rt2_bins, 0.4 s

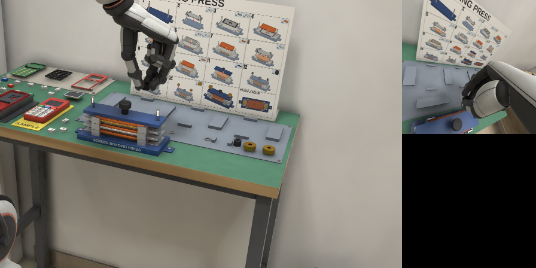R 605 -32 134, 1 0 -100, 81 -58 1, 7, tips 21 53 176, 33 81 178, 9 81 178, -14 60 80, -31 59 72. Base. Camera -388 -464 523, 87 25 -43, 32 -94 9

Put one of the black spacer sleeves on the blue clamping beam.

0 96 187 129 128 129 149 255 128 128 128 128 128 128 128 128 128 128 128 128 128 128 128 128 128 128
